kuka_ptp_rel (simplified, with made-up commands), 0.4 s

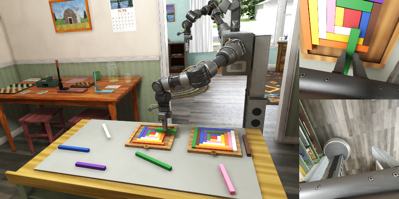R joints -24 139 38 123 -65 38 157, 414 -349 437, 0 0 -100, 0 -100 0, 110. L joints 68 62 -85 87 -75 -9 -71, 467 500 76, 0 0 -100, -7 -100 0, 18. Torso joints 780. Base. Camera 195 1639 711, 28 -89 -35, -96 -27 -8

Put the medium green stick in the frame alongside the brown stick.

R: PTP_REL {A1 0.06, A2 0.01, A3 0.07, A4 0.14, A5 0.02, A6 0.00, A7 0.16}
L: PTP_REL {A1 6.47, A2 -10.31, A3 -8.12, A4 -8.03, A5 1.97, A6 3.06, A7 6.29}
L: GRIP(8.3)
